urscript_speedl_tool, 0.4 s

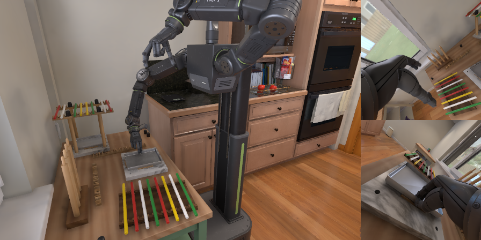R -244 573 1036, 10 96 -27, 29 -29 -91, 0, tips 12 32 103, 19 44 106, 5 46 105, -9 36 47, -18 35 43. L -73 58 731, 0 100 0, 91 0 42, 81, tips 13 11 103, 20 -89 104, 5 -90 105, -8 -33 56, -18 -33 51. Base. Camera 614, -1 35 94, 100 2 0

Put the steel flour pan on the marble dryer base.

speedl(in_tool([-0.001, 0.001, -0.001, 0.00, 0.00, 0.00]), a=5) # right
rq_move(174) # right
set_thumb([0.001, -0.029, 0.005]) # right
set_index([0.002, 0.034, 0.002]) # right
set_middle([0.000, 0.022, 0.001]) # right
set_ring([0.001, -0.004, 0.014]) # right
set_little([-0.001, -0.005, 0.014]) # right
speedl(in_tool([0.000, 0.000, 0.000, 0.00, 0.00, 0.00]), a=5) # left
rq_move(0) # left
set_thumb([0.000, 0.000, 0.000]) # left
set_index([0.000, 0.000, 0.000]) # left
set_middle([0.000, 0.000, 0.000]) # left
set_ring([0.000, 0.000, 0.000]) # left
set_little([0.000, 0.000, 0.000]) # left
set_base([0.000, 0.000, 0.000])
